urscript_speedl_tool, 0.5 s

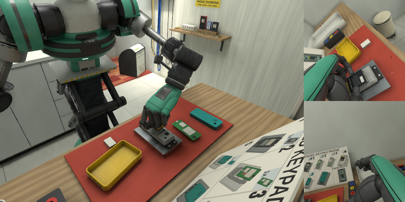R -357 151 311, 83 55 0, 22 -33 -92, 96, tips 15 -12 123, 21 106 124, 4 106 125, -13 107 122, -28 104 102. L 13 369 424, 1 100 0, 75 -1 66, 18, tips 17 -24 107, 17 -68 108, 6 -45 63, -10 -42 57, -22 -41 51. Base. Camera 425, 0 55 84, 100 0 0

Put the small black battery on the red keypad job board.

speedl(in_tool([0.000, 0.000, 0.000, 0.00, 0.00, 0.00]), a=5) # right
rq_move(0) # right
set_thumb([0.000, 0.000, 0.000]) # right
set_index([0.000, 0.000, 0.000]) # right
set_middle([0.000, 0.000, 0.000]) # right
set_ring([0.000, 0.000, 0.000]) # right
set_little([0.000, 0.000, 0.000]) # right
speedl(in_tool([0.068, 0.150, 0.035, 0.00, 0.00, 0.00]), a=5) # left
rq_move(248) # left
set_thumb([0.000, 0.000, 0.000]) # left
set_index([0.000, 0.000, 0.000]) # left
set_middle([0.000, 0.000, 0.000]) # left
set_ring([0.000, 0.000, 0.000]) # left
set_little([-0.001, -0.002, -0.002]) # left
set_base([0.000, 0.000, 0.000])
